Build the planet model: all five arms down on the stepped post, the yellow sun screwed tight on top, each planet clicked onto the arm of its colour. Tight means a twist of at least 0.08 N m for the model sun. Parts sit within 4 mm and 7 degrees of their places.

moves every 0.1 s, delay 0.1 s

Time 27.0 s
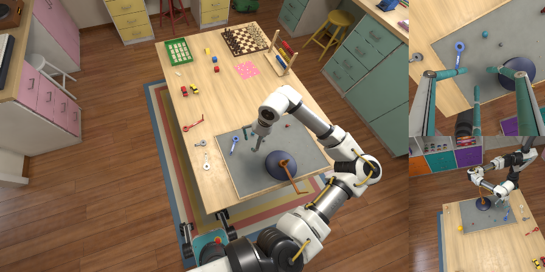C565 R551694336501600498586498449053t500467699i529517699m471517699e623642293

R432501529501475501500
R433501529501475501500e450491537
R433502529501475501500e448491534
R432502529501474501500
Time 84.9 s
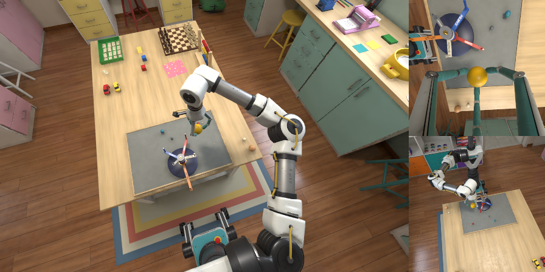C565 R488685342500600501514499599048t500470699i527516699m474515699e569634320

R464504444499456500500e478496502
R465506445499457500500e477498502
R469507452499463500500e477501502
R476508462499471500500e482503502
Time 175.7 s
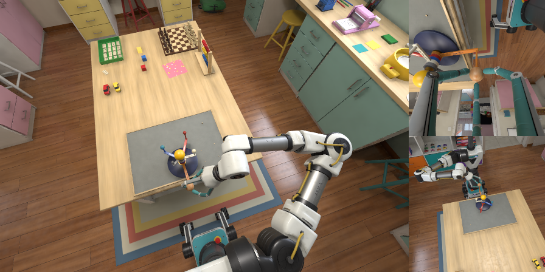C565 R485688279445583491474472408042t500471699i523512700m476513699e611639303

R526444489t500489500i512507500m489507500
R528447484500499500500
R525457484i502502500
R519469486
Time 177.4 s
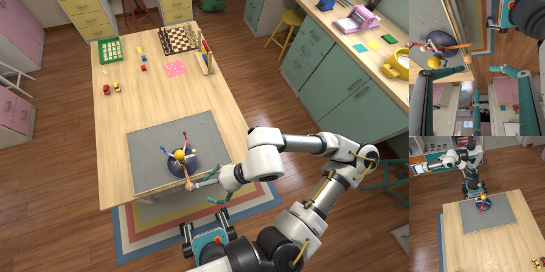C565 R498664273444583490474472407070t500458699i536521700m464521700e620632294

done
